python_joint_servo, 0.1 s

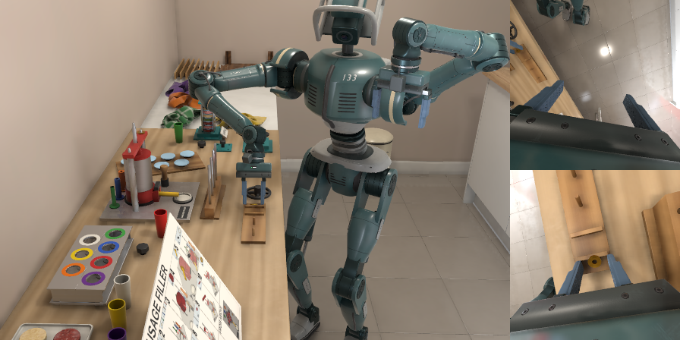R joints 87 40 -111 119 -126 55 57, 435 -83 26, 36 26 -90, 57 -82 -1, 45. L joints -21 129 43 92 -52 102 -152, 400 338 389, 0 0 -100, 0 100 0, 110. Torso joints 409. Base. Camera 1588 772 826, -73 -53 -43, -60 80 1
right.servo_j([1.516, 0.696, -1.933, 2.071, -2.205, 0.955, 0.998])
right.gripper.move(0.045)
left.servo_j([-0.367, 2.251, 0.758, 1.610, -0.913, 1.788, -2.648])
left.gripper.move(0.110)
torso.move(0.409)
base.move(0.000, 0.000, 0.000)

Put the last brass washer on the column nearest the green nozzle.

right.gripper.move(0.005)
